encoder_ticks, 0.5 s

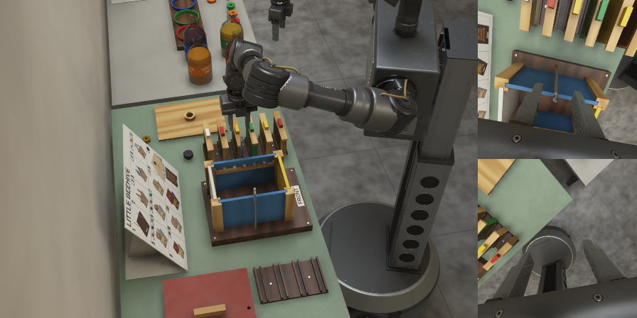R joints 131 39 -121 122 -71 24 -1, 448 -283 1089, 0 0 -100, -18 -98 0, 70. L joints 115 18 -115 102 -69 19 101, 520 152 1025, 0 1 -100, -94 -33 0, 40. Torso joints 749. Base. Camera 247 1534 2382, 14 -67 -73, -99 -17 -3
3535,2495,674,3438,1239,2321,2034,70,3353,2258,738,3212,1264,2267,3203,40,749,0,0,2048

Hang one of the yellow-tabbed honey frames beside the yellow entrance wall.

3534,2495,674,3438,1240,2320,2034,70,3261,2113,768,3205,1291,2187,3350,40,750,0,0,2048
